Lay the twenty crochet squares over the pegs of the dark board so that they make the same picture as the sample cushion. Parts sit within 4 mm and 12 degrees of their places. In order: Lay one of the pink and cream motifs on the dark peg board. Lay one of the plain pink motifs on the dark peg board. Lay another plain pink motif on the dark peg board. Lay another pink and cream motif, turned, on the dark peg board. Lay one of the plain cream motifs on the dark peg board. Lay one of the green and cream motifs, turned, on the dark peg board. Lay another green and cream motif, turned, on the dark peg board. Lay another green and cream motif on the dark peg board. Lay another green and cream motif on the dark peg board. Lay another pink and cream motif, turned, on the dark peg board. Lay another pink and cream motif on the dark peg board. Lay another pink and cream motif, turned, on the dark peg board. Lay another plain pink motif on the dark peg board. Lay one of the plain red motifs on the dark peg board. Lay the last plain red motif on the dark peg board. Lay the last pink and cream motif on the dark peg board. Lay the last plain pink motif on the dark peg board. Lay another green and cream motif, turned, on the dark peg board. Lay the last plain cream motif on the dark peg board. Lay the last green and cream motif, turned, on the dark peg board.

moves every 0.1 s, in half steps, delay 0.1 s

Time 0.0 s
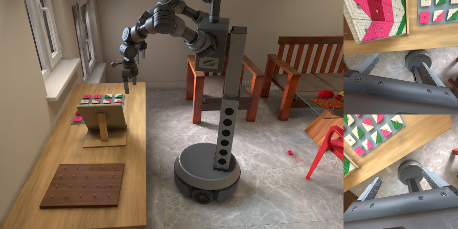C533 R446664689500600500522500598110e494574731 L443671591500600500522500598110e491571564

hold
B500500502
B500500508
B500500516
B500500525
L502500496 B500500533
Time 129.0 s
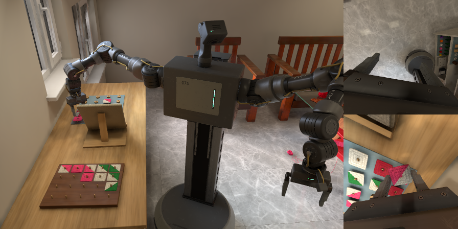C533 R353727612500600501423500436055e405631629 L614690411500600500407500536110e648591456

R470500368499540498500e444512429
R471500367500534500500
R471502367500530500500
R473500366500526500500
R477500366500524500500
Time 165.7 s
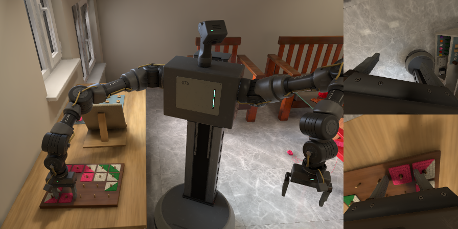C533 R385738454500600500400500496068e400646509 L614690411500600500407500536110e648591456

R494464513
R486464527
R475468551
R467474572
R458480595
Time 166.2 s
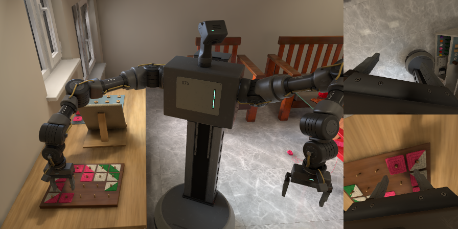C533 R382730461500600500400500496068e395641515 L614690411500600500407500536110e648591456

R451486611500498500500e452484608
R449492619e456486615
R450496621e463492615
R451500622e474494610
R453500621e481496609
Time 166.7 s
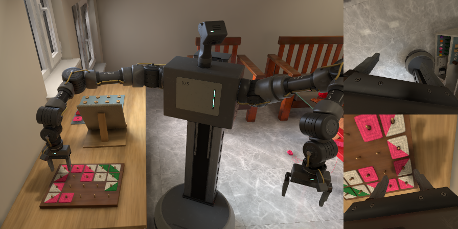C533 R369727489500600500400500495068e384637542 L614690411500600500407500536110e648591456

R452502624e485504613
R454500623500498500500e493508610
R457500624
R458498622
R461500623
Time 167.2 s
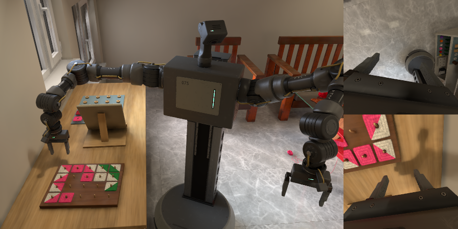C533 R357728520500600499400500494068e380638569 L614690412500600500407500536110e648591456

R462500625
R465500625
R471500627
R479500629502498499500
R486500629
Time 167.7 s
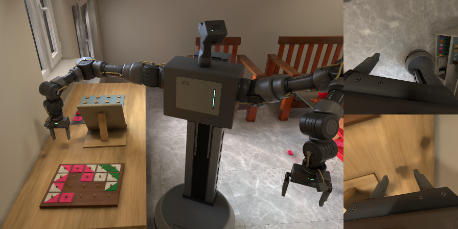C533 R348728551500600499400500494068e384641594 L614690411500600500407500536110e648591456

R498502629e537502585
R507500628e541484585
R515498630e545464583
R519498629e547448575
R518498628
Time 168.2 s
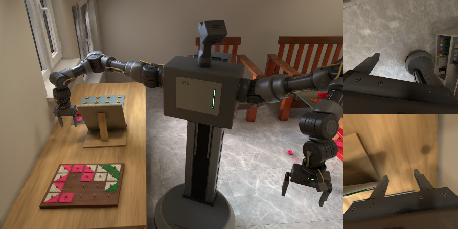C533 R349728583500600500400500493068e394640615 L614690412500600500407500536110e648591456

R516498627
R511500627500498500500
R506502631
R498508629
R491514626
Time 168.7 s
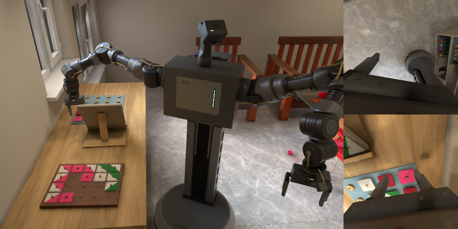C533 R351728616500600500400500492068e404632628 L614690412500600500407500536110e648591455

R480520611
R474526594
R476526567
R480524543
R489514521
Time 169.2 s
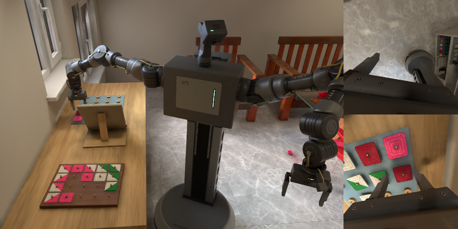C533 R346733639501600500400501492068e402635626 L614690412500600500407500536110e648591455

R496504505501498502500
hold
R500500500
hold
hold
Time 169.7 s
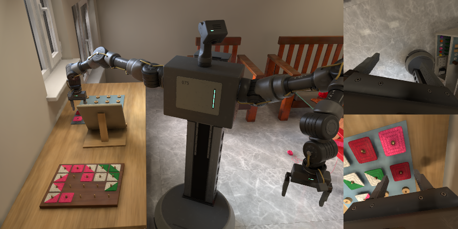C533 R345735641500600500400500491068e401637625 L614690412500600500407500536110e648591455

R500512500
R501522502
R500524500
R498520501
R500514500
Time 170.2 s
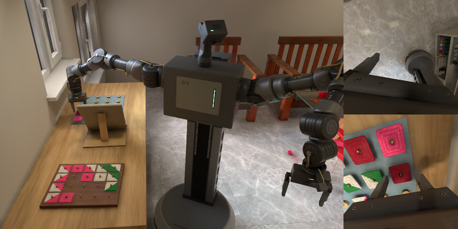C533 R345738641500600500400500491068e400639624 L614690412500600500407500536110e648591455

R500508500500500500472
R500504500
hold
hold
R500498500
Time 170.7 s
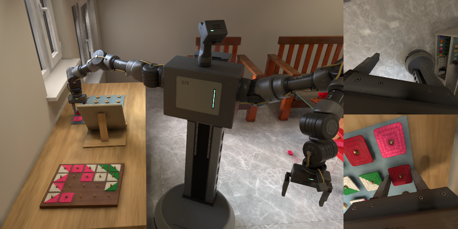C533 R345740641500600500400500491055e399641623 L614690411500600500407500536110e648591455

R500486500
R502472499
R509462488e516478518
R515458472
R520460445
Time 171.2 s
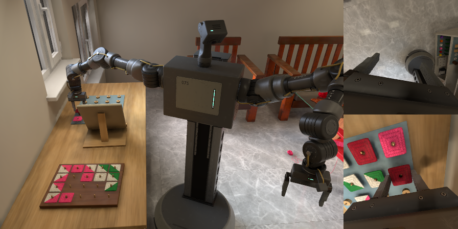C533 R346735639500600500400500491055e401638625 L614690411500600500407500536110e648591455

R521464421499502498500
R520474393
R514484376
R508492365
R502498360
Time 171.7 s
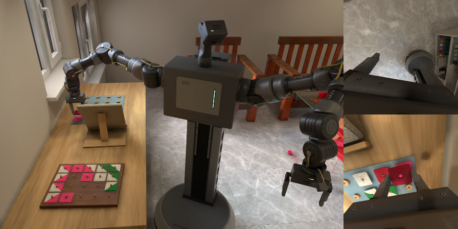C533 R351728616500600500400500492055e405632629 L614690412500600500407500536110e648591456

R497500358500502500500e462520458
R490500360e454516441
R484500361e449512430
R487502362499500498500
R486500360
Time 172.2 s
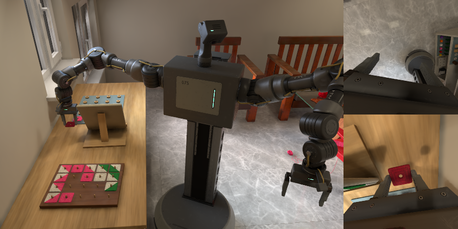C533 R349728581500600500400500493055e395635617 L614690412500600500407500536110e648591455

R489500361
R499500362
R511500363
R522500361
R530500363
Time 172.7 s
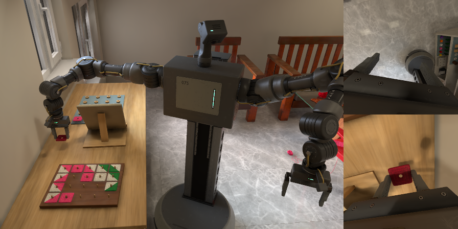C533 R349728546500600500400500493055e385641594 L614690411500600500407500536110e648591455

R539500365500502500500
R545500368e484506402
R551500369e490492398
R553498373e493480394
R560500373e501472388
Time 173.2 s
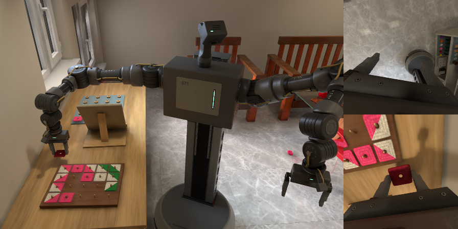C533 R360728513500600500400500494055e380644570 L614690411500600500407500536110e648591456

R560500378500502500500e510466388
R565502377e517466383
R566510383e523482386
R563514393
R554518410
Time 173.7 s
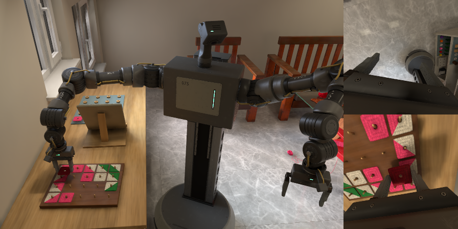C533 R376729483500600500400500495055e384637541 L614690411500600500407500536110e648591456

R540520435500502500500
R526516458
R513510480
R505504492497500499500
R500500500
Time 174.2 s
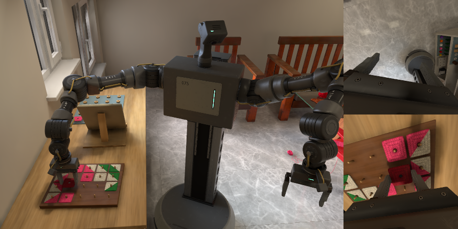C533 R384733470500600501400500496055e389640526 L614690411500600500407500536110e648591456

hold
hold
R500504500
R501510502
R501516502
R500520500
